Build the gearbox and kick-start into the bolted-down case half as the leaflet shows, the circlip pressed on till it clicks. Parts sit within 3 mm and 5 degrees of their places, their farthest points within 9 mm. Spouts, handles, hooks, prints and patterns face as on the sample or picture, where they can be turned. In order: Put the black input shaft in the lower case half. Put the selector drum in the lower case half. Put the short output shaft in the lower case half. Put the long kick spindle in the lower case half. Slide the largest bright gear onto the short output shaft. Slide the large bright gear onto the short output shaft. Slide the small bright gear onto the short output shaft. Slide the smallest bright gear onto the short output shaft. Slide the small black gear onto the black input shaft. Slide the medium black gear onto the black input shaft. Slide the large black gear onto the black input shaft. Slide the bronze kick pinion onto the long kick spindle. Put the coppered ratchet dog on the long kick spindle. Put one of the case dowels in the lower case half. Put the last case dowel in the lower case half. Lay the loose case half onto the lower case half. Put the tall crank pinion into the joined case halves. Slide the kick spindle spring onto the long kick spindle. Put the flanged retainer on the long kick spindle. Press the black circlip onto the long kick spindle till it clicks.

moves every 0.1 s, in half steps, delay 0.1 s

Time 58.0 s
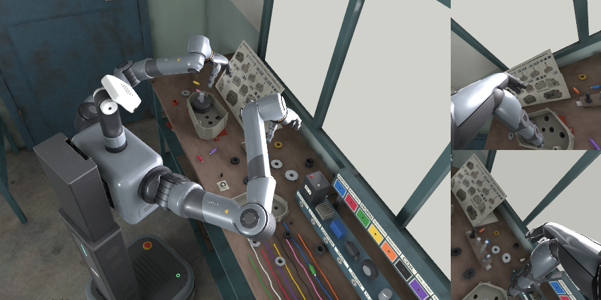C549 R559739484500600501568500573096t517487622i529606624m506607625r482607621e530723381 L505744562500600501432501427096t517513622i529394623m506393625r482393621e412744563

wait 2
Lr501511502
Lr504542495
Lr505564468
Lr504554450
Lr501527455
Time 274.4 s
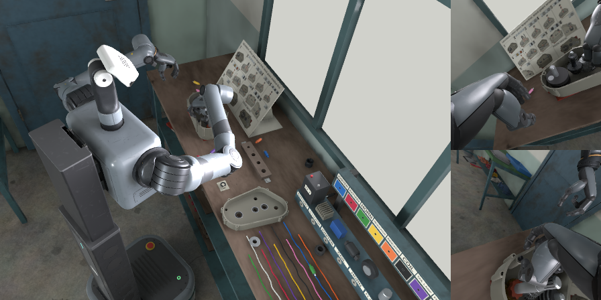C549 R484802562497600502419497559009t517529608i526564609m506544575r487540566e512756461 L447778607501600501417501445032t517477624i526429625m506429625r487460567e354754546

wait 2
Lt500504501i501495501m500504498
Lt500514501i502484502m500516487
Lt500525501i503473501m500526468
Lt500530498i502473498m500522459
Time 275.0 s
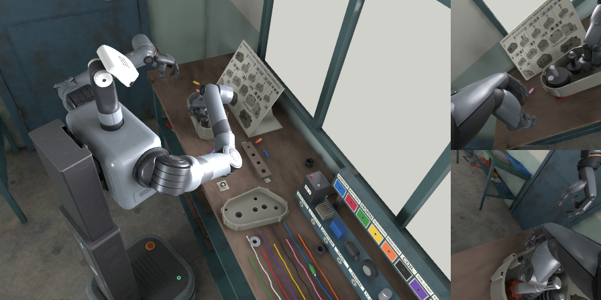C549 R484802562497600502419497559009t517529608i526564609m506544575r487540566e512756461 L447778607501600501417501445043t517490625i527414627m506445611r487460567e354754546

Lt500523497i502481497m500512468
Lt500513497m500503483
Lm500501494
Lm500500495
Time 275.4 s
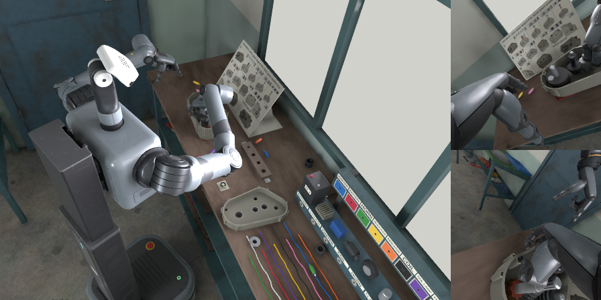C549 R484802562497600502419497559009t517529608i526564609m506544575r487540566e512756461 L447778607501600501417501445069t517512622i529397624m506457579r487460567e354754546

R500496500 L502500498t501498501i500502501m500499496
R500478500 L519498488t500492502i499508501
R503454496 L537498473500502500500t500489502i499511501
R516436484500506500500 L557498457502504498500t500487501i499511499
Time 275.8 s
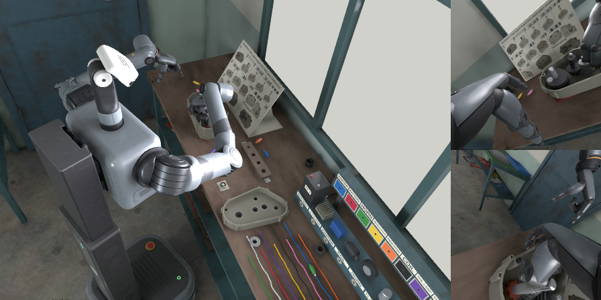C549 R484797562497600502419497559009t517529608i526564609m506544575r487540566e513755461 L451778605501600501416501445060t517507623i528404626m506456575r487460567e356755546

R532428468500514500500 L572494445502504498500i499509495
R552446447500522500500 L577494436502504498500i499510489
R567472434498530500500e549512422 L578494430502504498500i499512485
R573490425498534500500 L578496428502504498500t500499496i500511488
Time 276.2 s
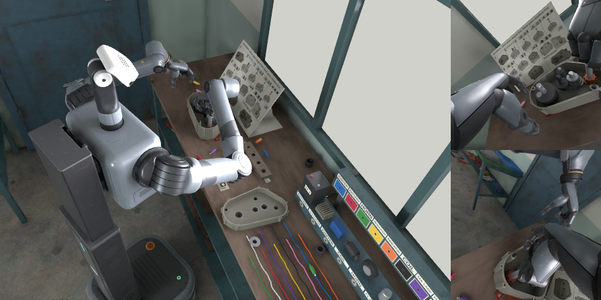C549 R495785552498600502430497572009t517529608i526564609m506544575r487540566e523756449 L468777591502600502415503448043t517497624i527419615m506456575r487460567e364758549

R575494424498534500500 L574496427502504498500t500494492i499510494
R574496427498534500500 L569494423502504496500t500488484i499510498
R572496427498532498500 L565494422502504496500t500489486i500505500
R574496427498532498500 L563496418500506498500t500491491i500505500
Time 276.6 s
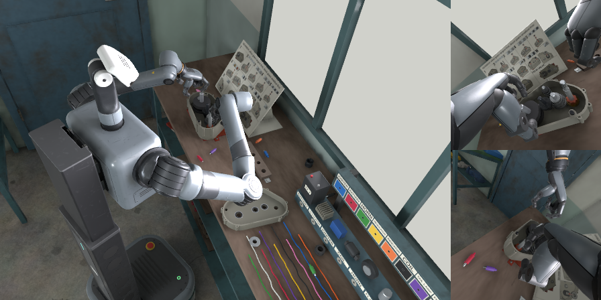C549 R511784535499600502451497587009t517529608i526564609m506544575r487540566e529759428 L484776575505600503413506450026t517486611i526431609m506456575r487460567e376762551

R574496427498532500500 L558498414500506498500t500491497i500504500
R574496427498534500500 L556502413502504498500t500494499
R574496427498534500500 L552508411502504498500
R572496427498532500500 L544524414t500497500
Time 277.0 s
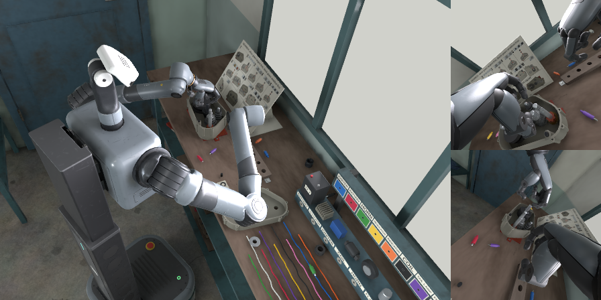C549 R528783519499600502475498597009t517529608i526564609m506544575r487540566e530759409 L496777555506600504412507454016t517478608i526434609m506456575r487460567e388766550

R572496427498532498500 L538542417500504498500t500497500
R574496427498534498500 L533554420500504496500t500497500
R574496427498534500500 L529558420502504496500t500500499
R574496427498532500500 L527560420t500498499i500503499m500500499r500500499
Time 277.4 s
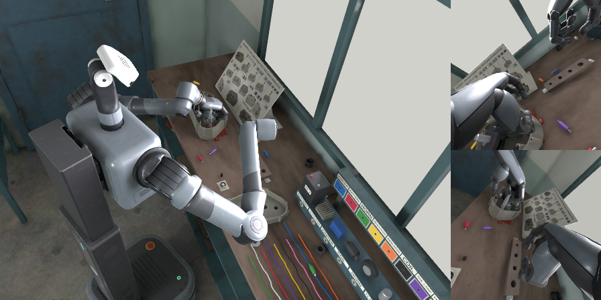C549 R544782502500600501501499600009t517529608i526564609m506544575r487540566e528757393 L504787537508600505411509456013t518475608i526435609m506456575r487460567e394772544

R574496427498532500500 L524560418500504498500t500500499i500501500m500500501r500500499
R574496427498534500500 L522560419500504498500t500497499i500502499m500500499
R574496429498534498500 L520560419500504498500t499499500i500498500m500500501r500500501
R574496429498532498500 L516560417502504498500r500500501e518522466
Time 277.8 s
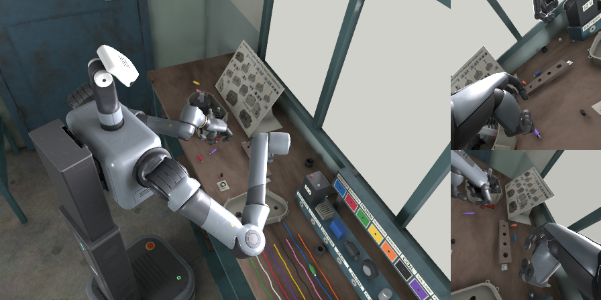C549 R561781486500600501526499597009t517529608i526564609m506544575r487540566e525753380 L509801519509599505410510458010t517473607i525436608m506456574r487460566e399779536

R574496427498532500500 L512558420t500500501e516520468
R572496429500534500500 L510550432500502498500
R568496431500532498500 L508542447500502498500
R560496442498526498500 L504530463500502498500
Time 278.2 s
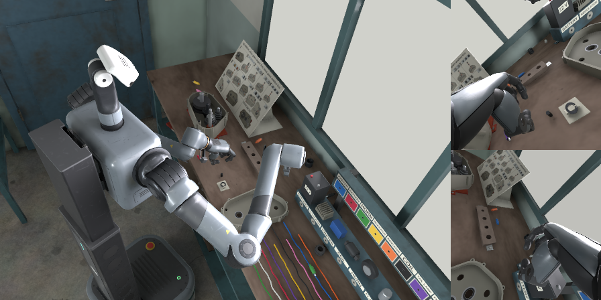C549 R577780470500600501549499587009t517529608i526564609m506544575r487540566e521750372 L512812504510599506409512460011t517473608i526434609m506456575r487460567e403783529

R545496456498520500500 L502518480
R531498470498514500500 L499510492
R518500482498508500500 L500506496
R507498491500504500500
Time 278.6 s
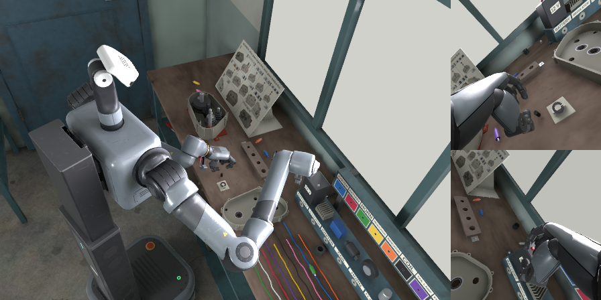C549 R585780463499600500559501581009t517529608i526564609m506544575r487540566e520749370 L512815501511599506409512460011t517473608i526434609m506456575r487460567e403784527

R502498498
hold
hold
hold
L498522502
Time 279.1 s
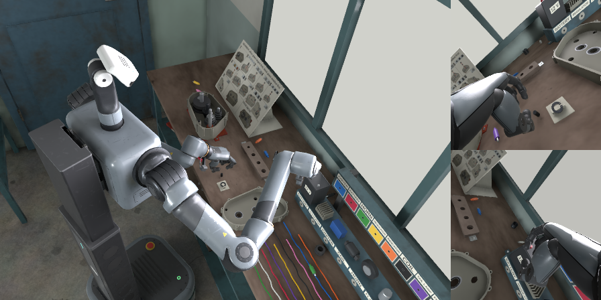C549 R585779462499600500559500580009t517529608i526564609m506544575r487540566e520749370 L512815501511599505409512460011t517473608i526434609m506456575r487460567e403784527

L498544502500502500500
L498542502
L498530502
L500520500
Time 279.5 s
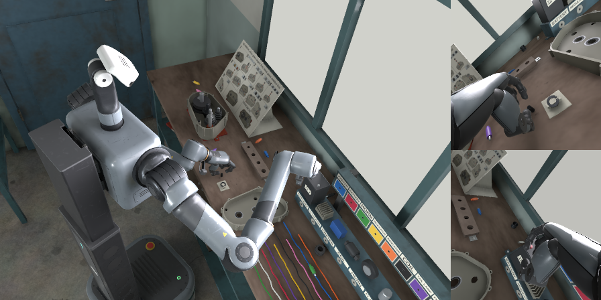C549 R585779462499600500559500581009t517529608i526564609m506544575r487540566e520749370 L512823502511599505409512461011t517473608i526434609m506456575r487460567e401784526

R500500500 L500514500
hold
hold
hold
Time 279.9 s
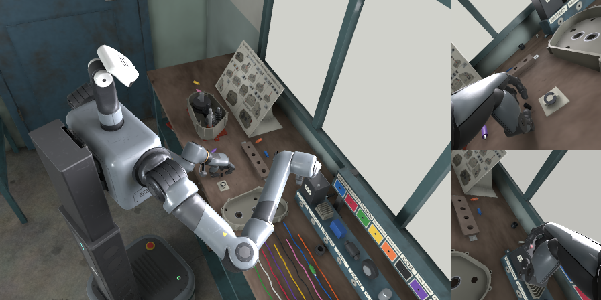C549 R585780462499600500559500581009t517529608i526564609m506544575r487540566e520749370 L512825502511599505409512461011t517473608i526434609m506456575r487460567e401785526

Lt500495500i500504500
hold
Li500504500
Li500504500
Li500504500
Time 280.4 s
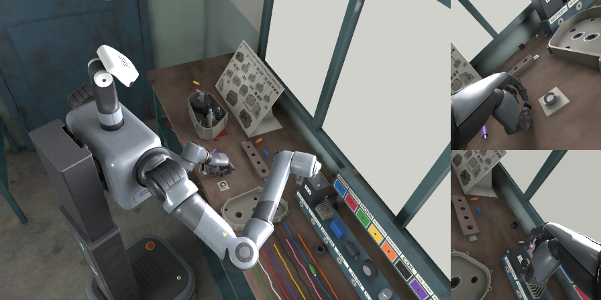C549 R585780462499600500559500581009t517529608i526564609m506544575r487540566e520749370 L512825502511599505409512461004t517468608i525439609m506456575r487460567e401785526

Lt500499500i500504500
Lt500498500i500505500
Lt500496500i500505500
Li500505500
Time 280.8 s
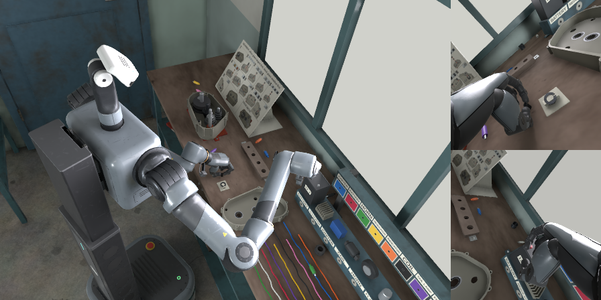C549 R585780462499600500559500581009t517529608i526564609m506544575r487540566e520749370 L512825502511599505409512461000t517467608i525444609m506456575r487460567e401785526

Lt500499499i500501499m500500499
Lt501496497i500503497m500500497r500500498
Lt501493495i499506495r500500497
Lt501492496m500500497
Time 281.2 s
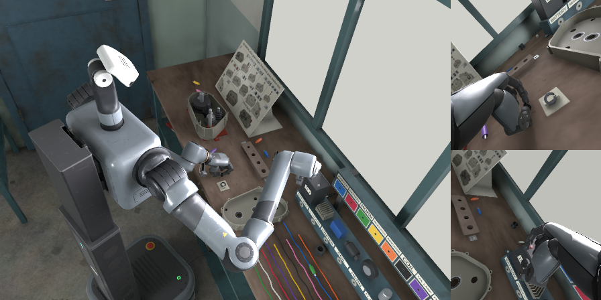C549 R585780462499600500559500581009t517529608i526564609m506544575r487540566e520749370 L512825502511599505409512461000t517466607i525445608m506456573r487460565e401785526

Lt501492497i499507497m500500497r500500497
Lt502492497m500500497r500500497
Lm500500497
Lm500500497r500500497
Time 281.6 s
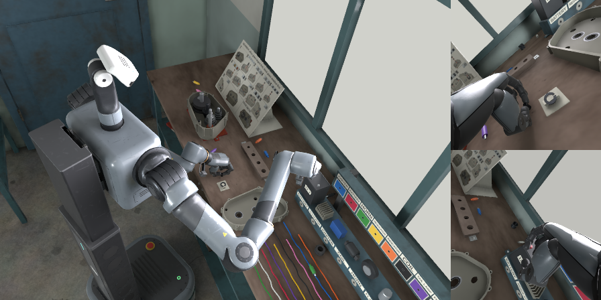C549 R585780462499600500559500581009t517529608i526564609m506544575r487540566e520749370 L512825502511599505409512461000t516466607i525445608m506456570r487460562e401785526

L500488500
L498468502m500500497r500500497e503494512
L496446517e501488522
L493432541m500500497r500499498e493484529
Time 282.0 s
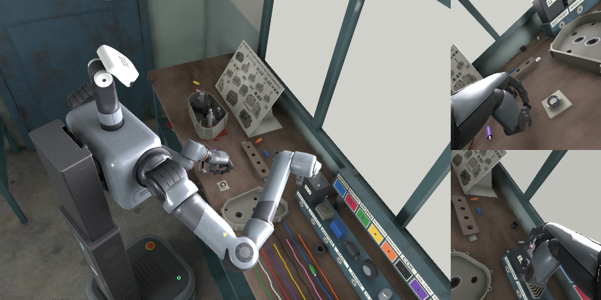C549 R585780462499600500559500581009t517529608i526564609m506544575r487540566e520749370 L512819503511599505409512461000t516466607i525445608m506456566r487460559e401783528

L489428562e486480538
L487436576e481476543
L486442584m500499499r500499499e477472543
L484442587e475470543
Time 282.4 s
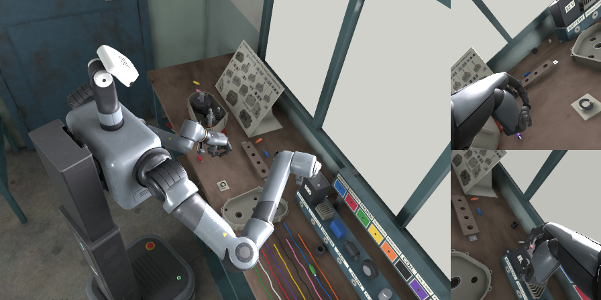C549 R585779462499600500559500581009t517529608i526564609m506544575r487540566e520749370 L509804519511599505409512461000t516466607i525445608m506456564r487459558e397778537

L484442585e477468541
L486444584e479466539
L486444584e478464537
L484442585
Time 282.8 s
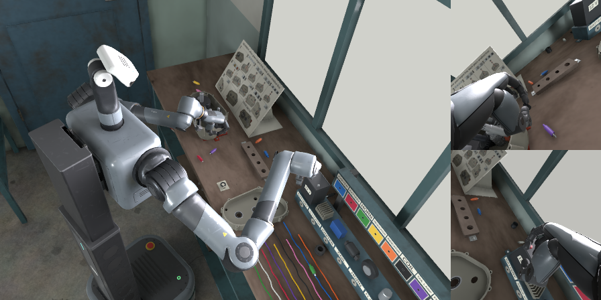C549 R585779462499600500559500581009t517529608i526564609m506544575r487540566e520749370 L505791538511599505409512461000t516466607i525445608m506455564r487458557e392770546

L484444585
L484444587
L485454588500498500500
L483472595
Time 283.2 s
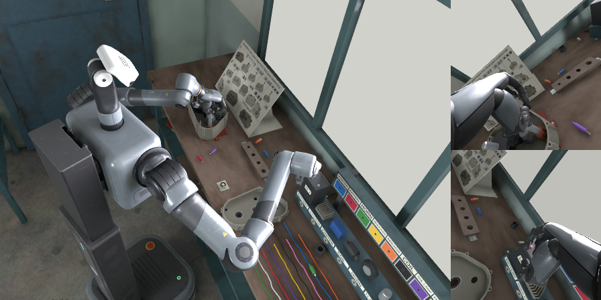C549 R585780462499600500559500581009t517529608i526564609m506544575r487540566e520749370 L502780557511599505409512461000t516466607i525445608m506455564r487458557e388763552

L484494599
L484514599
L482526599
L481530597
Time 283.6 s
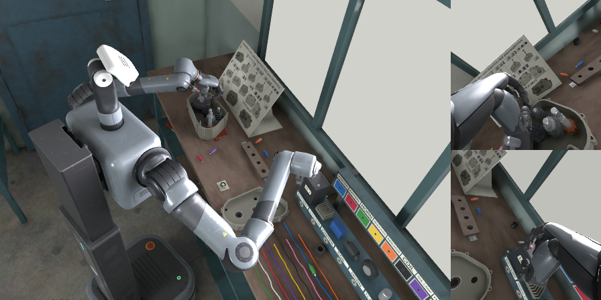C549 R585780462499600500559500581009t517529608i526564609m506544575r487540566e520749370 L498781579511599505409512461000t516466607i525445608m506455564r487458557e384758555

L481530595
L482532599
L485534590
L486540582
